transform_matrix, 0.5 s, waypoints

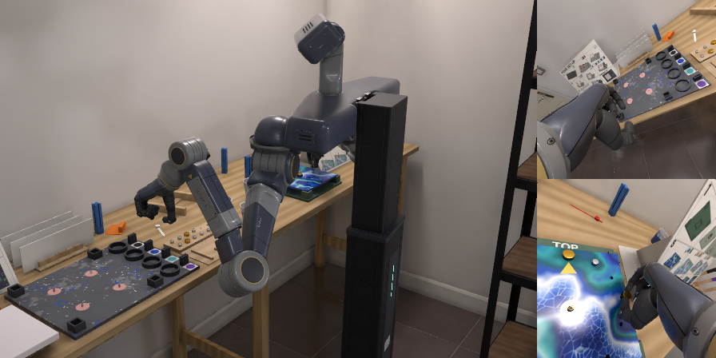R 403 -721 53, 0 0 -100, 69 -73 0, 6, tips 17 31 107, 18 60 108, 7 45 65, -10 42 58, -21 41 53. L 322 379 274, 0 0 -100, -100 0 0, 15, tips 17 -26 107, 17 -68 108, 6 -44 74, -10 -40 66, -21 -39 60. Base. Camera -589 1463 934, 45 -82 -36, -88 -48 0
right matrix: 0.728 0.685 -0.004 0.403 0.685 -0.728 -0.002 -0.721 -0.004 -0.002 -1.000 0.053; gripper: 0.006; thumb: 0.017 0.031 0.107; index: 0.018 0.060 0.108; middle: 0.007 0.045 0.065; ring: -0.010 0.042 0.058; little: -0.021 0.041 0.053
left matrix: 0.003 -1.000 0.000 0.322 -1.000 -0.003 -0.002 0.379 0.002 0.000 -1.000 0.274; gripper: 0.015; thumb: 0.017 -0.026 0.107; index: 0.017 -0.068 0.108; middle: 0.006 -0.044 0.074; ring: -0.010 -0.040 0.066; little: -0.021 -0.039 0.060
base: 0.000 0.000 0.000

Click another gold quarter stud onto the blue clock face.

right matrix: 0.728 0.685 -0.004 0.404 0.685 -0.728 -0.002 -0.719 -0.004 -0.002 -1.000 0.053; gripper: 0.003; thumb: 0.017 0.033 0.105; index: 0.019 0.055 0.105; middle: 0.007 0.045 0.066; ring: -0.010 0.042 0.059; little: -0.021 0.041 0.054
left matrix: 0.003 -1.000 0.000 0.322 -1.000 -0.003 -0.003 0.379 0.003 0.000 -1.000 0.274; middle: 0.006 -0.044 0.073
